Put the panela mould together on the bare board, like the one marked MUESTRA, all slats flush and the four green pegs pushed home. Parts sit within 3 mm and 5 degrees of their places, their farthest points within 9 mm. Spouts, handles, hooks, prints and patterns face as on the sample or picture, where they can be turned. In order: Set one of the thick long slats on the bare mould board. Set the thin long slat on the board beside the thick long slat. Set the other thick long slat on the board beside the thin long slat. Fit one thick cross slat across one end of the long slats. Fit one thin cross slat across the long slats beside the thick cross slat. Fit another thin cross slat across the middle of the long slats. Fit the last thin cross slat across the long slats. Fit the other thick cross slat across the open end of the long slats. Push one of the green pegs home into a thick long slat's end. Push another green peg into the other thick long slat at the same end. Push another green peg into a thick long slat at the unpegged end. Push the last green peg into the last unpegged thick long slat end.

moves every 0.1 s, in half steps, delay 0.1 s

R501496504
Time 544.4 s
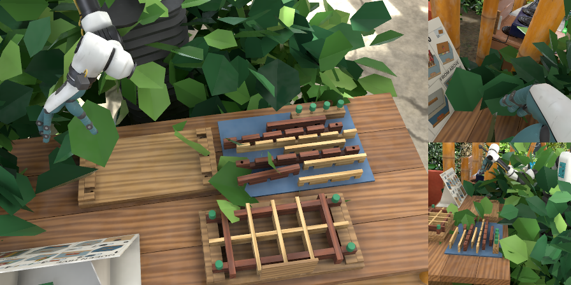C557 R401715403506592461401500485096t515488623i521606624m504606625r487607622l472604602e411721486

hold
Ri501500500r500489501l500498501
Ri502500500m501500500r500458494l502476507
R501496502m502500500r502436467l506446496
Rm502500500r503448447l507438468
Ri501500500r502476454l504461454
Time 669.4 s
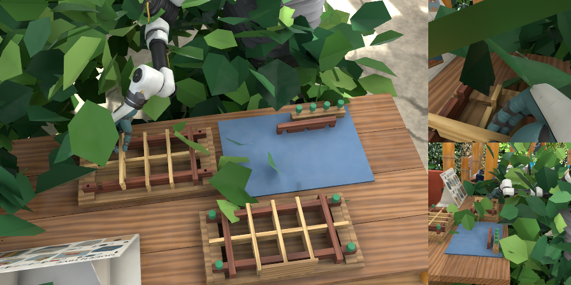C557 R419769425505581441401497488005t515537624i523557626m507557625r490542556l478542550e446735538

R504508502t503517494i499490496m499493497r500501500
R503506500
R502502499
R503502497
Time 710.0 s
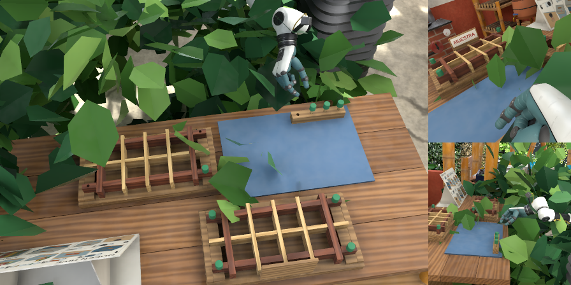C557 R559760475553563443427500432018t515524624i515570626m506544574r490540566l479539560e528753594

R488504492 B502518482
hold
hold
R496500501
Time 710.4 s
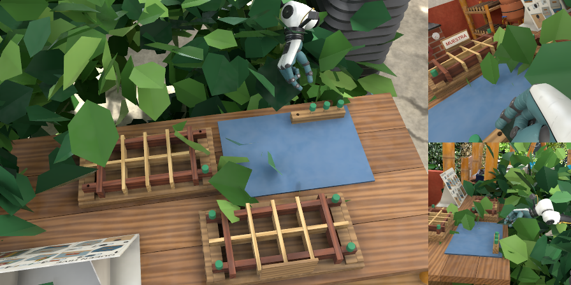C557 R559761478550563441424500435018t515524624i515570626m506544574r490540566l479539560e531751597

hold
hold
hold
hold
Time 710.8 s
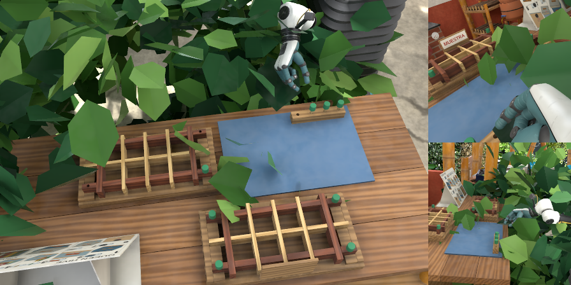C557 R558761478550563441424500435018t515524624i515570626m506544574r490540566l479539560e532753597

hold
R508502485
R520504470499500498500
R534504453496500498500
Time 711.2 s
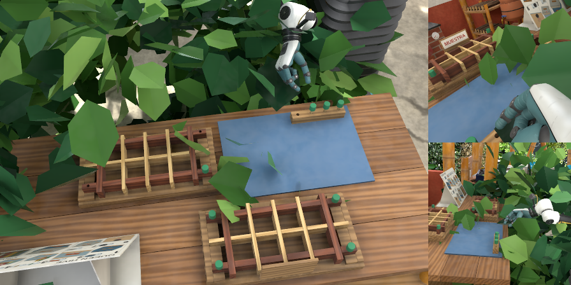C557 R559761476551563441424500435018t515524624i515570626m506544574r490540566l479539560e538756595

R537508445496500498500
R534520450496500498500
R523530465
R511536483499502498500
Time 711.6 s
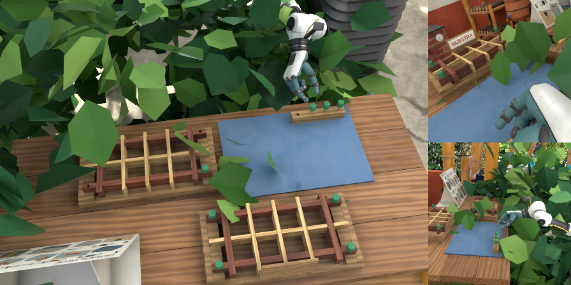C557 R565764466552561440424500435018t515524624i515570626m506544574r490540566l479539560e555765587

R503532495
R501530502
R503524503
R503512503
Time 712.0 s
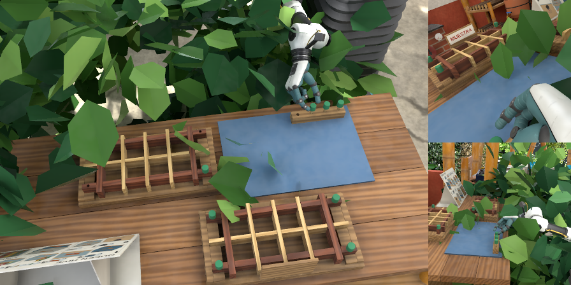C557 R566771465552560439424500436018t515524624i515570626m506544574r490540566l479539560e558766588

hold
hold
R502496499
hold
Rt500505500i500494500
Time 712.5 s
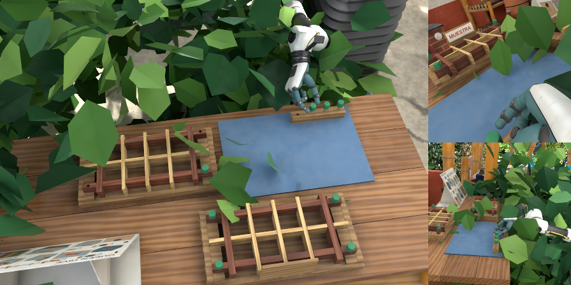C557 R566772465552560439423500436018t515524624i515570626m506544574r490540566l479539560e558766588

hold
Ri501493500
Rt500504500i501493500
Rt500504500i501494500
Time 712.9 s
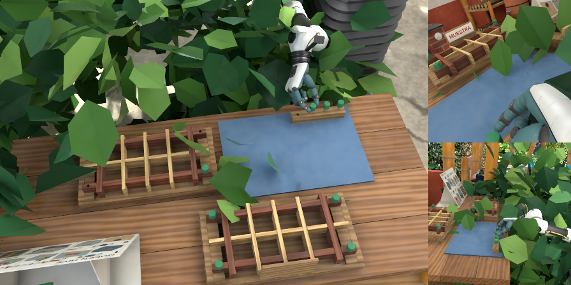C557 R566772465552560439423500436010t515529624i516564626m506544574r490540566l479539560e558766588

Ri500493500
Rt500503499i500495498
Rt500507498i501491497m500500498r500500498l500500498
Rt501513496i502488495m500500497r500500497
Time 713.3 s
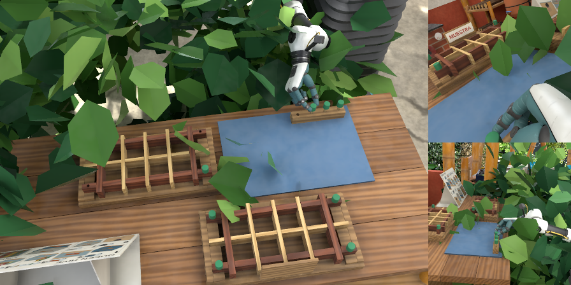C557 R566772465552560439423500436008t515529625i516560626m506544574r490540566l479539560e558766588

Ri502489496l501500497
R503488500t501514496i502488496m500500497r500500497l501501497
R503468500m500500497r500500497
R501446502r500500497l500500498
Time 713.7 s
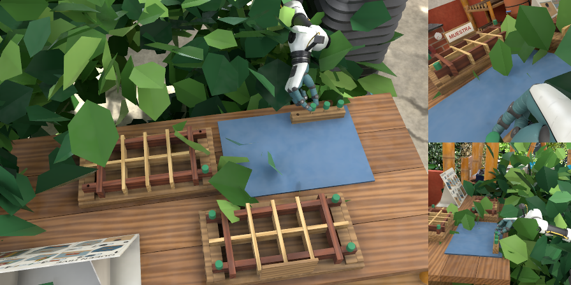C557 R566771465552560439423500436007t515530624i516559626m506544571r490540563l479539556e558766588

R501430502m500500497r500500497l500500498
R486428496
R461438488i502487496m500500497r500501497l500501498
R428458482
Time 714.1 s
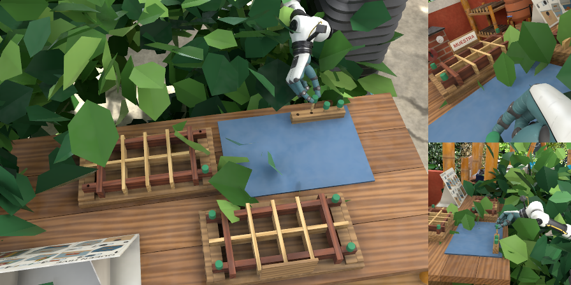C557 R564759464551560439423500436007t515530624i516560626m506544567r491540559l479540554e549762583

R401474476t502513497m500500497l500501498
R386486473r499501498
R382490471m500500497l500501499
R383488473
